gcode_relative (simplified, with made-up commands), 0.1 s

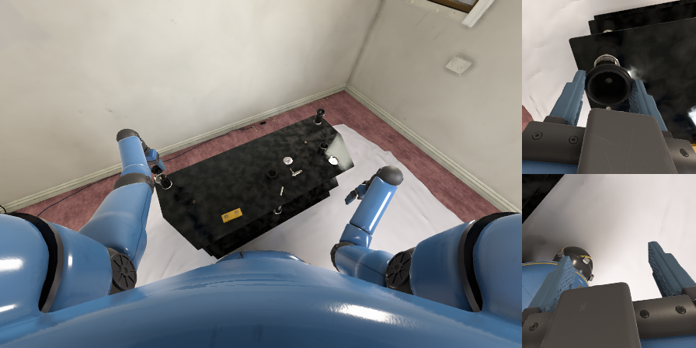R 410 -450 570, 0 0 -100, 0 -100 0, 94. L 594 539 567, 0 0 -100, 16 -99 0, 57. Base. Head 0 58. Camera 99 0 1318, 52 0 -85, 0 -100 0

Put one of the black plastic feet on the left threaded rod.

T2 G91 G1 X-8.4 Y-1.5 Z-1.4 A0.0 B0.0 C0.0 S49.2
